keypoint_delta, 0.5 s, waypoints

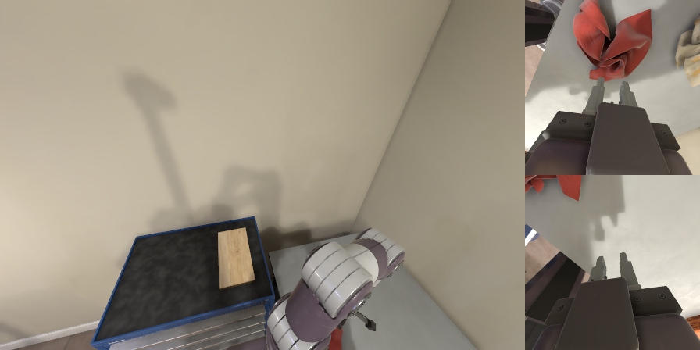R 320 888 41, 1 100 -1, 97 -1 -24, 27. L 291 872 248, 1 100 1, 73 -1 69, 30. Base. Head 77 34. Camera 1812, 0 57 82, 100 0 0

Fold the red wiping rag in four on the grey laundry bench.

R483506543501500514496502498 L487506549492501506507500493
